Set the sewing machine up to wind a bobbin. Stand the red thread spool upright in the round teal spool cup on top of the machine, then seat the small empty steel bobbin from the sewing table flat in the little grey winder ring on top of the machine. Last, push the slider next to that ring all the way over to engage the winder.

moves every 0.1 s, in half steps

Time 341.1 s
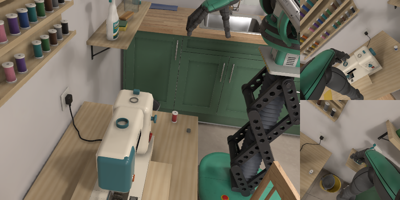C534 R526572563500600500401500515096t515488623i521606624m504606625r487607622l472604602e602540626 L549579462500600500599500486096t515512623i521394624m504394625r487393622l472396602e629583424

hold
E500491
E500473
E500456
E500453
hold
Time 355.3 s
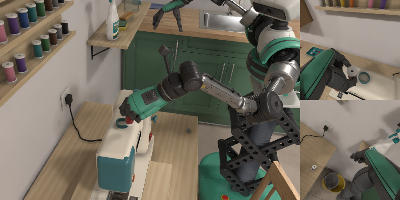C534 R526611563500600500401500515096t515488623i521606624m504606625r487607622l472604602e593586630 L492629421472585545585500552012t516472624i516433625m506455562r490458556l478458551e597628436

L495502506500498500500
L485506522
L477512538
L472516548
L473518545
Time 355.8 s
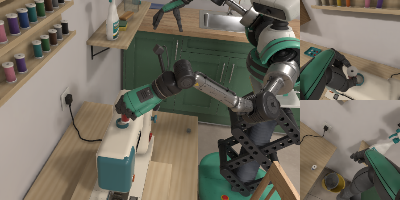C534 R526611563500600500401500515096t515488623i521606624m504606625r487607622l472604602e593586630 L488631427472585545585500553012t516472624i516433625m506455562r490458556l478458551e595630438

L484518528
L496520509
L501520498
L501520498
L500520500
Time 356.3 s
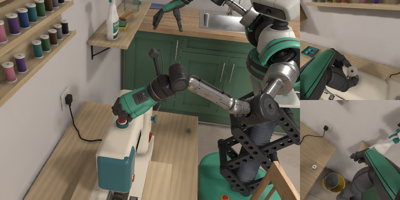C534 R526611562500600500401500515096t515488623i521606624m504606625r487607622l472604602e593586630 L486636430472585545585500553012t516472624i516433625m506455562r490458556l478458551e595633438

L500516500
L500510500
hold
hold
Lt502486496i501513497r500499500
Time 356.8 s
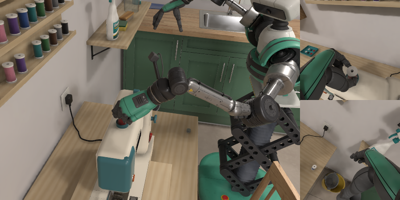C534 R526611563500600500401500515096t515488623i521606624m504606625r487607622l472604602e593586630 L486638430472585545585500553012t516472624i516433625m506455562r490458556l478458551e596633438

Lt501492498i500505500m500500501
Lt500508502i499491502m500501504r500500501l500500501
Lt499525502i499472501m500502507r500501504
Lt498537499i499469499m500501508r500502507l501502505
Lt499531497i501476497m500500507r500501504
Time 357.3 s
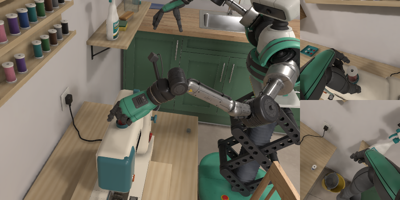C534 R526611563500600500401500515096t515488623i521606624m504606625r487607622l472604602e593586630 L486639430472585545585500553054t515500626i514404626m506457570r490459561l478459554e596634438

L502498501t500519497i501486497m500499505r500503504l501502506
Lr500501503
Lr500501503l500501504
Ll500500502
L501494498500502500500r500499501
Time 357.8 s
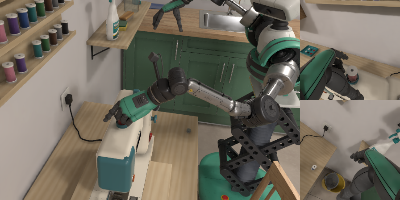C534 R526611563500600500401500515096t515488623i521606624m504606625r487607622l472604602e593586630 L486639430472585545585500553072t515512623i515394624m506456574r490460565l479461560e596634438

L507470490498508499500r500499501
L516444486497516501500t500492502i500508502
L530426488495526502500t500486502i500514502
L544428502495532502500t500485500i500516498
L566448524495534502500t500489496i500512494
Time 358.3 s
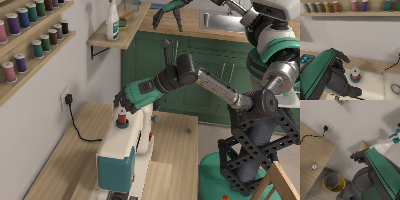C534 R526611563500600500401500515096t515488623i521606624m504606625r487607622l472604602e593586630 L493624429480586547594502535048t516497624i515411624m506456574r490460566l479461560e594627438

L583474548495534502500t499491490i500510486
L587494559493532501500t500489483i501511485
L578504559493532501500t500490486i501510489e572504462
L567518558494536499500t501489491i501508495
L559530561496540500500t500498499i500501499l500500499
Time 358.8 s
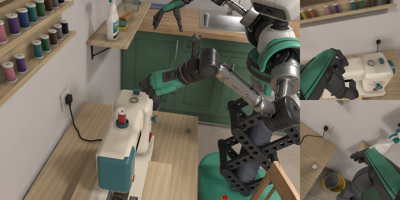C534 R527611563500600500401500515096t515488623i521606624m504606625r487607622l472604602e593586630 L513625443493589545600505506025t516481607i517427607m506456574r490460566l479461560e610629429

L554548567496540500500t501494499i501504499m500500498r500500498l500500498
L554560571495540502500t500497499i500502500m499500500r499500500l501500500
L555572574495538502500t500498499i500503500
L553578573496534500500i500500501m500500501r500500501l500500501
L549582573496530500500i500501500
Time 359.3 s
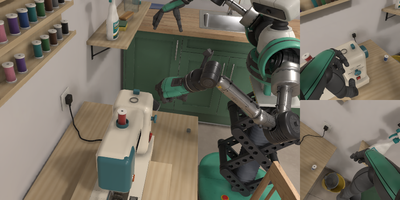C534 R526611563500600500401500515096t515488623i521606624m504606625r487607622l472604602e593586630 L527641461505591541596506474021t516479606i517429608m506456574r490460566l479461560e616644431

L546584574496528500500t500499500i500499500
L542584572496526500500
L541584571496526500500
L539586571496524500500
L539588571496524500500
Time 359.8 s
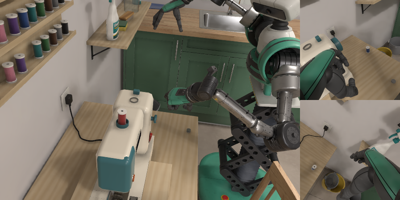C534 R526611563500600500401500515096t515488623i521606624m504606625r487607622l472604602e593586630 L538663479513593535588505453020t516478606i517428607m506456574r490460566l479461560e623659437

L537588570496524500500
L535588569496526500500
L533588568496530500500
L534590571495532502500
L534590571495532502500
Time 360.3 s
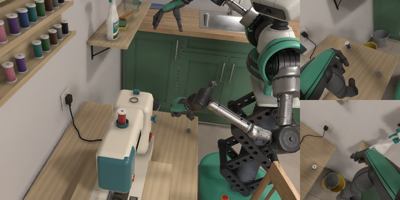C534 R526611563500600500401500515096t515488623i521606624m504606625r487607622l472604602e593586630 L547686496521594526573503432020t516478606i517428607m506456574r490460566l479461560e629667441

L535588569495530502500
L535586569495530502500
L534584566495530502500
L526568555497524501500
L520550541497518501500
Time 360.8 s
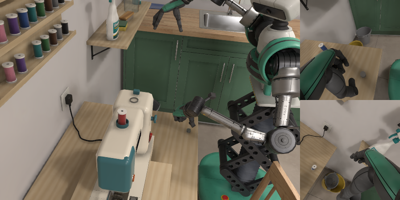C534 R526611563500600500401500515096t515488623i521606624m504606625r487607622l472604602e593586630 L556707512525595516554500416020t516478606i517428607m506456574r490460566l479461560e629672446

L510526521
hold
hold
hold
L510520507
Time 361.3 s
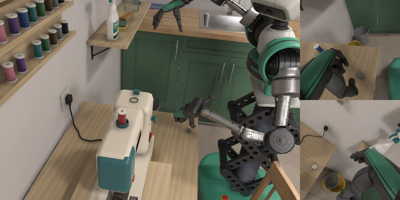C534 R526611563500600500401500515096t515488623i521606624m504606625r487607622l472604602e593586630 L556709514525596515552500415020t516478606i517428607m506456574r490460566l479461560e629672447

L517540515
L520550519
L515548514
L511544510
L504534504
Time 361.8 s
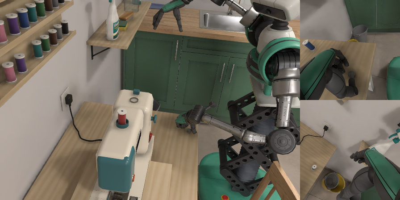C534 R526611563500600500401500515096t515488623i521606624m504606625r487607622l472604602e593586630 L560721517525596515552500415020t516478606i517428607m506456574r490460566l479461560e632675449

L502520501
hold
hold
Lt501498500i500503500
Lt501495500i500505500
hold
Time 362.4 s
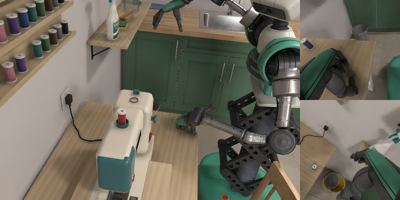C534 R526611563500600500401500515096t515488623i521606624m504606625r487607622l472604602e593586630 L561723517525596515552500415017t517476606i517431608m506456574r490460566l479461560e633675450

Li500505500
Li500505500
Lt500499500i500505500
Lt500498500i500505500
Lt500497500i500505500
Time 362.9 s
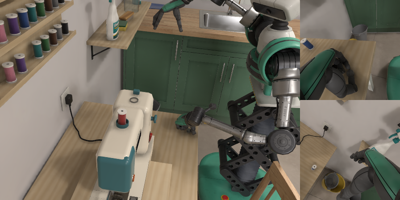C534 R526611563500600500401500515096t515488623i521606624m504606625r487607622l472604602e593586630 L561723517525596515552500415009t517472606i518438608m506456574r490460566l479461560e633675450

Lt500496500i500505500
Lt500496500i500505500
Lt500499499i500502498
Lt501497498i501504497m500500497r500500497l500500498
Ll501500497
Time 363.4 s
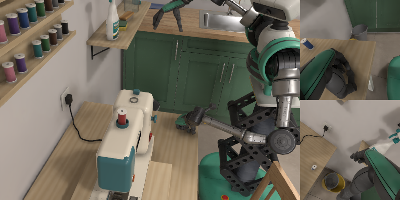C534 R526611563500600500401500515096t515488623i521606624m504606625r487607622l472604602e593586630 L561723517525596515552500415007t517470607i518440608m506456573r490460565l478461559e633675450

Lt500496498i501506498m500500497r500500497
Lm500500497r500500497l501499497
hold
Lm500500497r500500497l500500498
L500496500502498501500m500500497r500500497l500500498
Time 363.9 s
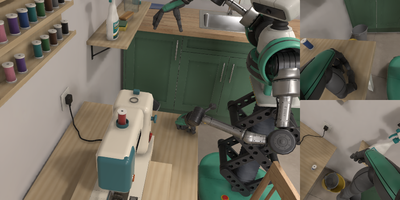C534 R526611563500600500401500515096t515488623i521606624m504606625r487607622l472604602e593586630 L561722517525596515552500415006t518469607i518439609m506456568r490460561l479460555e633675450

L497474496502490501500
L494446490500482500500m500500497r500499498l500499498
L485418477500474500500
L478402463500470500500
L471396454500466500500r499498499e503482481
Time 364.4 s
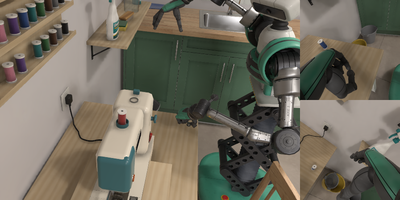C534 R526611563500600500401500515096t515488623i521606624m504606625r487607622l472604602e593586630 L557708513521596520566501425006t518469607i518440609m506456565r490459558l478459552e635672446

L469398451501466498500e496484485
L468398448501466498500e487484485
L466398447498466499500e479480483
L465400449498468499500
L463400448500470500500
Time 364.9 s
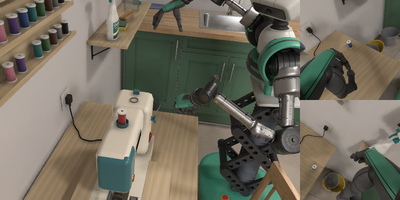C534 R526611563500600500401500515096t515488623i521606624m504606625r487607622l472604602e593586630 L548681500515596525586500448006t518469607i518440609m506456564r490457557l478459552e632667442

L461402447500472500500
L460404446500470500500
L454406444500468500500
L451410445501466498500
L447416445500464500500
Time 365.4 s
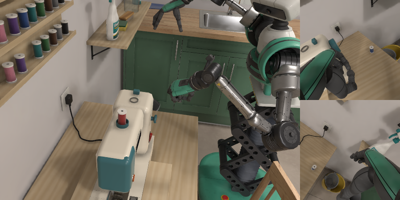C534 R526611563500600500401500515096t515488623i521606624m504606625r487607622l472604602e593586630 L537657486508595529597500474006t518469607i518440609m506456564r490457557l478459552e621658436

L442424447500462500500
L436434448500462500500
L432444448500462500500
L422458446500462500500
L411468440499462502500e449462508
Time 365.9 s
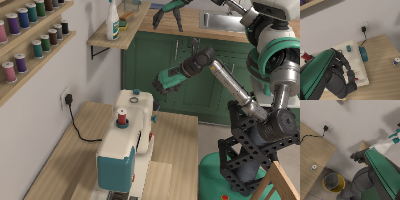C534 R526611563500600500401500515096t515488623i521606624m504606625r487607622l472604602e593586630 L520641472499595530600499507006t518469607i518440609m506456564r490457557l478459552e611642432

L403482439499462502500
L402498445499464502500
L417510457499470502500
L438514472499478502500
L467510486499486502500
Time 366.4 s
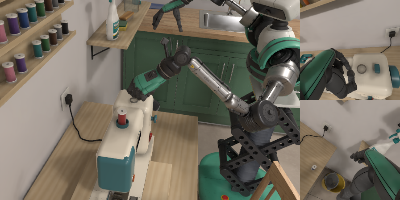C534 R526611563500600500401500515096t515488623i521606624m504606625r487607622l472604602e593586630 L498640459490595528594499535006t518469607i518439609m506456564r490457557l478459552e597639439

L488506496
hold
hold
hold
hold
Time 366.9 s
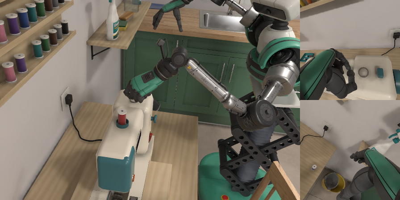C534 R526611563500600500401500515096t515488623i521606624m504606625r487607622l472604602e593586630 L496641459489596527593500537006t518469607i518439609m506456564r490457557l478459552e596639439

L494502517
L487506531
L482510540
L484512537
L490514524t498497497i501506496m500499500
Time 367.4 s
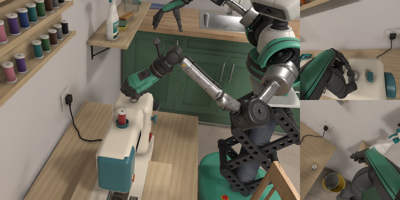C534 R526611563500600500401500515096t515488623i521606624m504606625r487607622l472604602e593586630 L493643466489596527593500537006t518469607i518439609m506456564r490457557l478459552e593641443

L497518510
L500522500
L501520498t499498499i501505498
L501514498t500499500i500502500
Lt501501500i500499500
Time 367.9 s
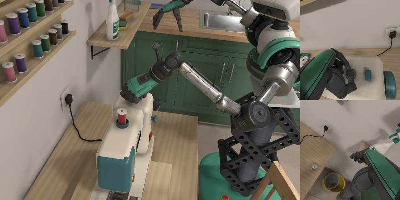C534 R526611563500600500401500515096t515488623i521606624m504606625r487607622l472604602e593586630 L493648466489596527593500537007t517469607i518439609m506455564r490457557l478459552e594643443

Lt501502500
Lt501503501i500497500
Lt500506500i499493500m500501504r500500502l500501502
Lt499506500i499492499m500501506l500501504
Lt499503499m500501507r501503504l500501503
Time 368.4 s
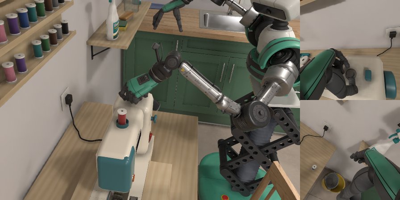C534 R526611563500600500401500515096t515488623i521606624m504606625r487607622l472604602e593586630 L493648466489596527593500537017t517476607i517431608m506456569r490458559l478460555e594643443

Li500498499m500500505r500501503
Lm500500504l501500502
Lr500500502
Lr500500502
Lr500500502l500500502
Lr500500502
Lr500500502
L502496501l501500501
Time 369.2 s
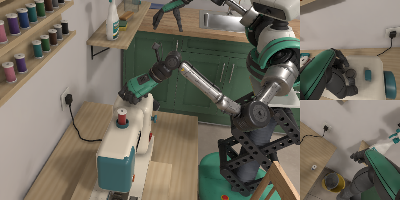C534 R526611563500600500401500515096t515488623i521606624m504606625r487607622l472604602e593586630 L493648466489596527593500537017t517476607i517430607m506456574r490459565l478460559e594643443

L502486501502490505500r500501501
L502474501503480513500t500503500i499497500
L501466503504474515500t499508500i499492500
L499462506503472517500t498513507i498487507
L495464511503472517500t498514513i498484516
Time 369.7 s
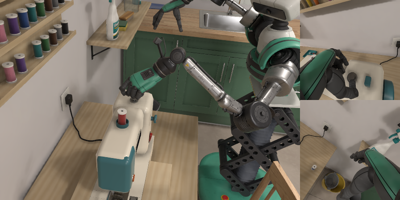C534 R526611563500600500401500515096t515488623i521606624m504606625r487607622l472604602e593586630 L492641467475593526585508552029t516483609i516422610m506456574r490460566l479460559e595643442

L491470513503470517500t499516516i499486516
L488476516505470518500t500518511i500484509
L486484520505472518500t503518503i501489502
L483496521504472515500t501512499i501489498
L483504521502474514500
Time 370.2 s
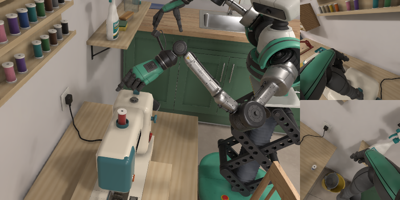C534 R526611563500600500401500515096t515488623i521606624m504606625r487607622l472604602e593586630 L488636471455587520567518572066t517510624i515401626m506456574r490460566l479460559e591645446

L488508514502484510500t499503499
L496512504
L501522498
L500528496
L498524490
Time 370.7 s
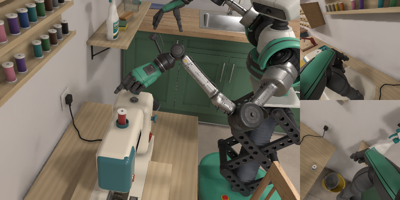C534 R526611563500600500401500515096t515488623i521606624m504606625r487607622l472604602e593586630 L487640472450585518561520576070t516513623i515398625m506456574r490460566l479460559e591648448

L497516483
L498506477
L499502475
L497500474t498498501e509490487
L497498474
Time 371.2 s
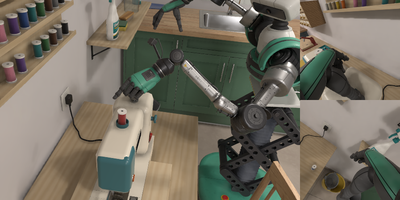C534 R526611563500600500401500515096t515488623i521606624m504606625r487607622l472604602e593586630 L486643468450585518561520576072t518515622i515398625m506456574r490460566l479460559e594648445

L498498481t497496501
Lt496495502
hold
Lt494492503
L502498496t494491503
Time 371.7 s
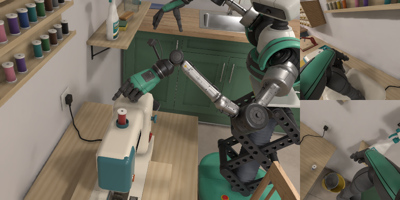C534 R526611563500600500401500515096t515488623i521606624m504606625r487607622l472604602e593586630 L485642466450585518561520577074t518517622i515398625m506456574r490460566l479460559e594647445

L508484502t493490503
L518466504t493490503
L538448494t493492502
L558440482t496495501
L570436477t502503499
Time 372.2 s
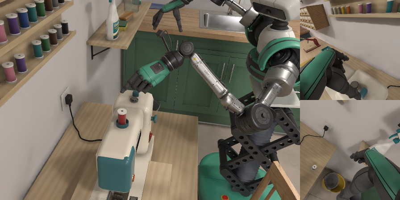C534 R526611562500600500401500515096t515488623i521606624m504606625r487607622l472604602e593586630 L494632464450585518561520577063t510506624i515398625m506456574r490460566l479460559e596644441

L567440477t504505499
L555450483t504506499
L539464488
L521482495
hold
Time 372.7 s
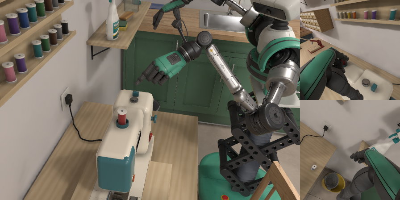C534 R526611563500600500401500515096t515488623i521606624m504606625r487607622l472604602e593586630 L505622460450585518561520577070t515512623i515398625m506456574r490460566l479460559e602640436

L500498500498500499500
hold
hold
hold
hold
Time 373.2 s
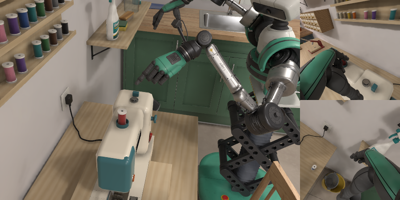C534 R526611563500600500401500515096t515488623i521606624m504606625r487607622l472604602e593586630 L505622460450585517561521576070t515512623i515398625m506456574r490460566l479460559e602640436

hold
hold
hold
hold
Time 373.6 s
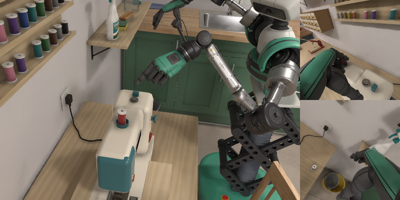C534 R526611563500600500401500515096t515488623i521606624m504606625r487607622l472604602e593586630 L505622460450585517561521576070t515512623i515398625m506456574r490460566l479460559e602640436

hold
hold
hold
hold
hold
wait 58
done
